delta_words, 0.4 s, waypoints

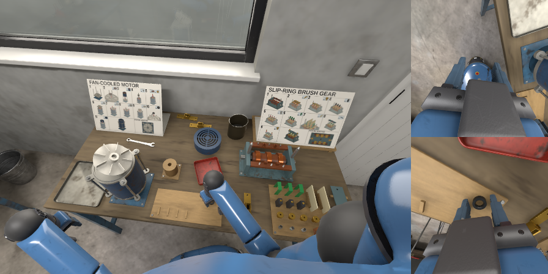R 27 840 270, -1 100 0, 84 0 54, 44. L -498 729 124, -14 98 10, 58 0 81, 58. Base. Head -13 53. Camera 863, 0 80 60, 100 0 0

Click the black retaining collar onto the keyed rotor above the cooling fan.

R right 0 close 40 L right 0 B500500500 E501500
